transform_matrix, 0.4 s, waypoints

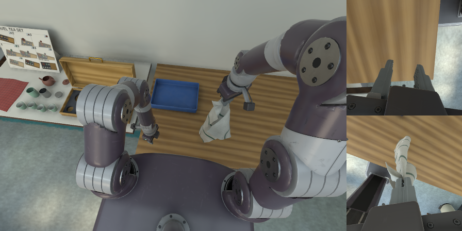R 386 -142 469, 10 1 -99, 55 -83 4, 3. L 325 175 97, 1 0 -100, -97 25 -1, 40. Base. Head 8 62. Camera 6 9 1020, 46 7 -88, 14 -99 0
right matrix: 0.827 0.553 0.099 0.386 0.554 -0.832 0.014 -0.142 0.090 0.043 -0.995 0.469; gripper: 0.003
left matrix: -0.253 -0.967 0.010 0.325 -0.967 0.253 0.002 0.175 -0.004 -0.009 -1.000 0.097; gripper: 0.040
base: 0.000 0.000 0.000
head: 0.141 1.082

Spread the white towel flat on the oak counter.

right matrix: 0.624 0.775 0.101 0.388 0.778 -0.628 0.013 -0.145 0.074 0.071 -0.995 0.470; gripper: 0.000
left matrix: -0.246 -0.969 0.009 0.326 -0.969 0.246 0.001 0.175 -0.003 -0.009 -1.000 0.097
base: 0.000 0.001 0.000
head: 0.147 1.081
